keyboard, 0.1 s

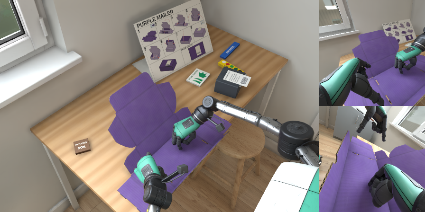R 93 998 708, -10 99 -11, -91 -14 -39, 0, tips 21 44 80, 17 50 124, 6 44 75, -10 40 66, -22 39 59. L -5 907 564, 25 84 49, 60 26 -76, 70, tips 15 12 123, 15 -101 125, 7 -44 75, -10 -40 66, -21 -39 60. Base. Camera 1014, 0 73 68, 100 0 0

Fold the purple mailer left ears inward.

L> a18 f7 s1 e1 l4 x1
